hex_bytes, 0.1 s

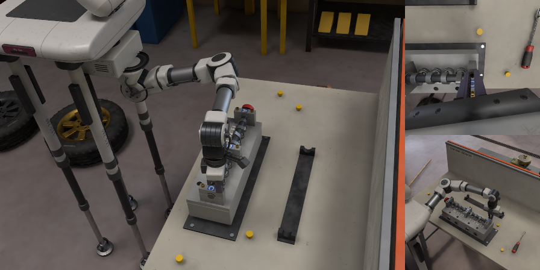R -56 985 824, 0 100 0, -13 0 -99, 9. Base. Camera 1997, -7 68 73, 99 11 0

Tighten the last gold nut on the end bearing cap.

800800800800800800C83800800800
